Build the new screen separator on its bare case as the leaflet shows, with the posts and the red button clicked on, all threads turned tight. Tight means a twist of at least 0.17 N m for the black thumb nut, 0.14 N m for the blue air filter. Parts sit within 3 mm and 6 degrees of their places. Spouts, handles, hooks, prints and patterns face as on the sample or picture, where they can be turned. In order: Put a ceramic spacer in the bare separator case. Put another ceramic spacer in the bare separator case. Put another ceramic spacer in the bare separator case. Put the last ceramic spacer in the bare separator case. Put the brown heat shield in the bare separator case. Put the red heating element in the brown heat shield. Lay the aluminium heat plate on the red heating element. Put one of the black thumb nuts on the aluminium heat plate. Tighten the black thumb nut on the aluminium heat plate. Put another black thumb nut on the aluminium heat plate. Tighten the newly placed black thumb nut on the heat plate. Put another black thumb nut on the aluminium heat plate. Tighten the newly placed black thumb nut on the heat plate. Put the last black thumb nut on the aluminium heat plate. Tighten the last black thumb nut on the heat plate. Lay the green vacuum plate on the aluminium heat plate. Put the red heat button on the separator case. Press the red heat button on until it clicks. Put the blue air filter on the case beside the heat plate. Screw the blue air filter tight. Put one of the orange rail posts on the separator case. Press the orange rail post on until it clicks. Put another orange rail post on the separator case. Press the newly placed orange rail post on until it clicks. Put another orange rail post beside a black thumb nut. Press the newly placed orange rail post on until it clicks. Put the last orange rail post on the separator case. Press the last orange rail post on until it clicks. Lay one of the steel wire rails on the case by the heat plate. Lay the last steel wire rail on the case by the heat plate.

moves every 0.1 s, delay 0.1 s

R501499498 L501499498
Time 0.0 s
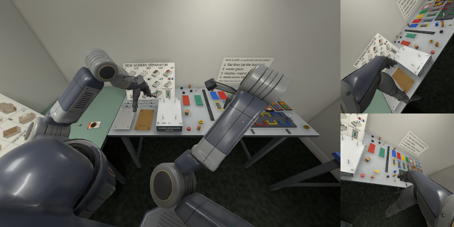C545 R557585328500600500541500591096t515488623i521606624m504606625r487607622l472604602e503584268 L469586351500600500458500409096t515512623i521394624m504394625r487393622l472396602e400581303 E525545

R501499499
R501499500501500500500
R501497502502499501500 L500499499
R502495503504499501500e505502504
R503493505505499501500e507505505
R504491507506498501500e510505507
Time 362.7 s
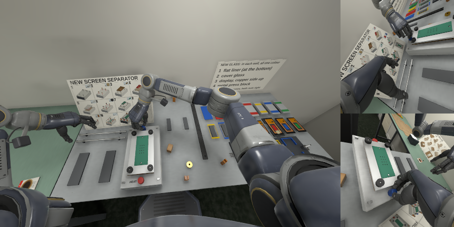C551 R465629328500600500427500431009t514536624i524559626m507560626r490540566l479539560e549576320 L403615310500600500431500428086t515504625i523403626m507403625r490460566l478461560e389607231 E494552

R502503499500548500500
R502503499500544500500t502499501
R502503499500539500500m500498499e519482500
R503503498500536500500m499497499
R503503498500535500500t503499501i499499499
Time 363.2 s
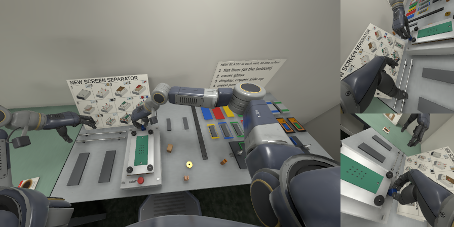C551 R465629328501600500400501506008t514536624i524559626m507560626r490540566l479539560e567572319 L403614310500600500431500428086t515504625i523403626m507403625r490460566l478461560e389607231 E494552

R502504498500534500500
R502504497500534500500i499498499m500497499
R502503497500536500500e486499503
R502504497500542501500t502498501m501496499
R501503498500548500500t502498500m500496498e463510502
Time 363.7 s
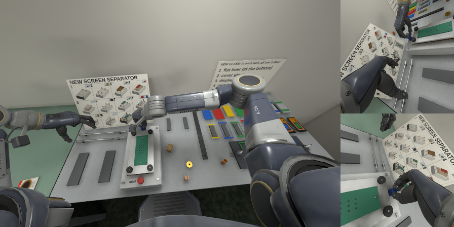C551 R465628328501600500425501566008t515536625i523559625m506559626r490540566l479539560e564565321 L403614310500600500431500428086t515504625i523403626m507403625r490460566l478461560e389606231 E494552

R501503498500553500500t502497500i500497500m500496498e451510500
R500504497501555500500
R500503497501550500500e451511494
R500503497500542500500
R500499497500527500500
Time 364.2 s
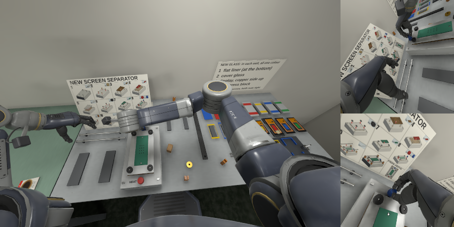C551 R465629328500600500508500600008t515534624i524557625m506558625r490540566l479539560e540570320 L403615310500600500431500428086t515504625i523403626m507403625r490460566l478461560e389607231 E494552

R501493497t502500500i500501500
R501492497
Rt499501500i500501500m500498499
Rt498501500i500501500m500502501
hold
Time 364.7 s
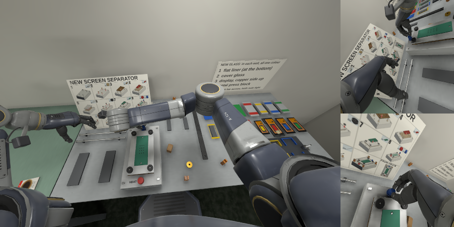C551 R465627327501600500524500597008t517534624i524557625m506556624r490540566l479539560e534571318 L403614310500600500431500428086t515504625i523403626m507403625r490460566l478461560e389607231 E494552

hold
hold
R501500499500486500500e513494504
R501499499500469501500
R502499500500457501500e542492507
R503499500500449500500e550491505
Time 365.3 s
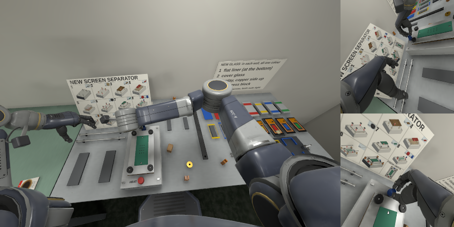C551 R465627327500600500494501600008t515535624i523558625m506558625r490540566l479539560e540569320 L403614310500600500431500428086t515504625i523403626m507403625r490460566l478461560e389607231 E494552

R503500499500447500500
R501500499500448501500e545494498
R501499499499454501500e532486497
R501499500499460501500
R501499500500464501500
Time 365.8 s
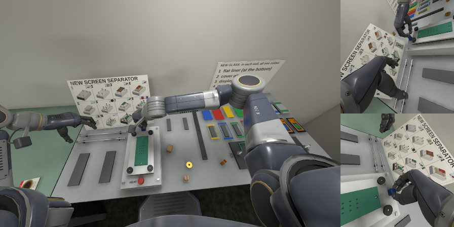C551 R465629327501600500416501555008t515535624i523558625m506558625r490540566l479539560e563565320 L403616309500600500431500428086t515504625i523403626m507403625r490460566l478461560e389608231 E494552

R501500501500465501500
R501499501500465501500
R501499500500466501500
R500499499500463500500e488530499
R500499499500458500500e478540497
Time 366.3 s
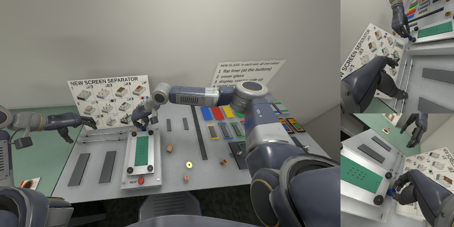C551 R465628328501600500400501493008t515535624i523558625m506558625r490540566l479539560e567570319 L403616309500600500431500428086t515504625i523403626m507403625r490460566l478461560e389607230 E494552

R501499499500455500500e466532498
R501500500500451500500
R501501499500448500500
R501500499500453501500
R501500499500464501500e459487497
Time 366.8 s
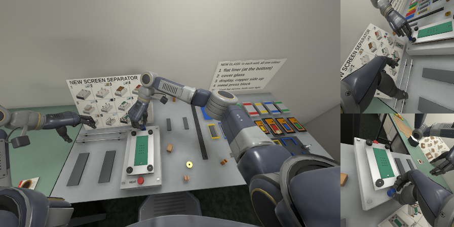C551 R465627328500600499443499418008t515535624i523558625m506558625r490540566l479539560e548579319 L403614309500600500431500428086t515504625i523403626m507403625r490460566l478461560e389607231 E494552

R501505499501480500500
R502509500501497499500
R503507500501516499500
R503505501501532499500
R503505501500545500500t501501500m500501501e549514501
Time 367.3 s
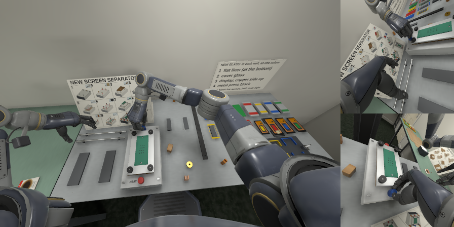C551 R465629328500600500451500413008t514535624i524558625m506559625r490540566l479539560e540578319 L403614310500600500431500428086t515504625i523403626m507403625r490460566l478461560e389607231 E494552

R503504500500552500500e554511498
R503503499500551500500m500499500e548506496
R502503498500548500500
R502503498500545500500t503498501i500499500
R502503498500541500500m500498499e518483501
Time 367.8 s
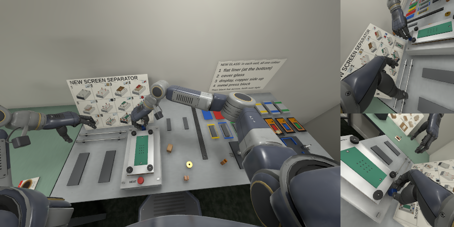C551 R465629328501600500401501484008t513536624i524559625m506560626r490540566l479539560e563581318 L403614310500600500431500428086t515504625i523403626m507403625r490460566l478461560e389607231 E494552

R502503498500538500500
R503504497500538500500t503498501m500498499
R503504497500538500500
R502504497500539500500m500497499e486503502
R501504497500544500500t503497501e475506503
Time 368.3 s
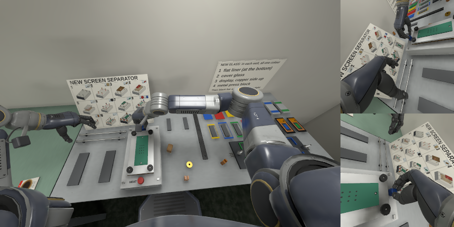C551 R465629328501600500415501553008t515536624i524559626m506560626r490540566l479539560e567575319 L403614310500600500431500428086t515504625i523403626m507403625r490460566l478461560e389607231 E494552

R501504497500549500500i500498500e462509502
R501503497500553500500m500497499e453510500
R501503497500555501500i499498500m500496499
R500504497501550500500e450509493
R500503497501542500500t503497500e458505492
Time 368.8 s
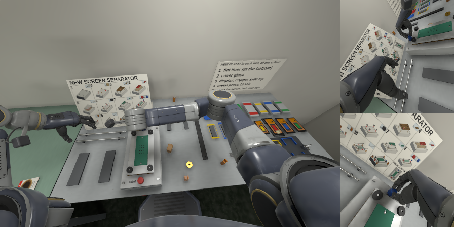C551 R465629328500600499492501600008t515535625i524558626m506558625r490540566l479539560e547579319 L403614310500600500431500428086t515504625i523403626m507403625r490460566l478461560e389607231 E494552

R500499497500527500500
R501494497t503498500i500500499
R501493498500492501500t501500500m500497498
R501495498501475501500t498502500
R502498499500461500500m500501500e538493508
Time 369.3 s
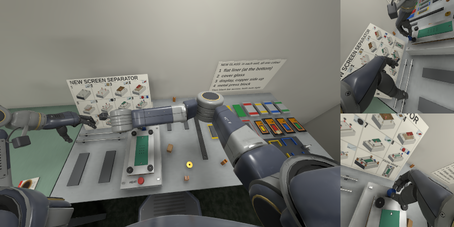C551 R465628328500600500513500599009t518533625i523557625m506556624r490540566l479539560e537580317 L403615309500600500431500428086t515504625i523403626m507403625r490460566l478461560e389607231 E494552

R502499499499451500500t498502500m500502501
R501499500500447501500m500502501e552493503
R501499499500447501500
R501499499500451501500e539483499
R501499499499457501500e526467501
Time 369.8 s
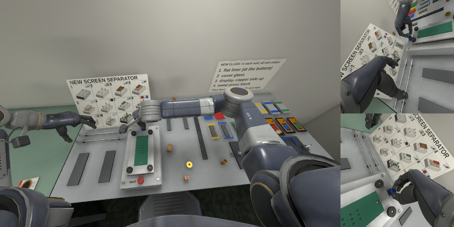C551 R465628327502600500429501570007t515535625i523558625m506558625r490540566l479539560e560576319 L403614309500600500431500428086t515504625i523403626m507403625r490460566l478461560e389607231 E494552

R501499500499461501500e515459502
R501499501499464501500e507476501
R501498502500466501500
R501498501500467501500
R501499500500465501500
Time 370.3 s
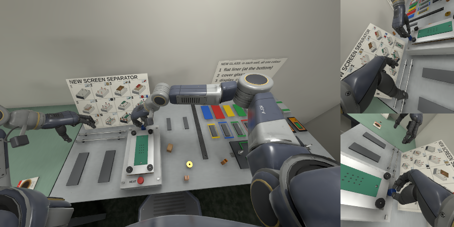C551 R465626328501600500400501508007t515535625i523558625m506558625r490540566l479539560e568563320 L403613310500600500431500428086t515504625i523403626m507403625r490460566l478461560e389606231 E494552

R501500499500461501500
R500500499500457501500
R500500499500453500500e459508502
R500500499500448500500
R501499499500452500500
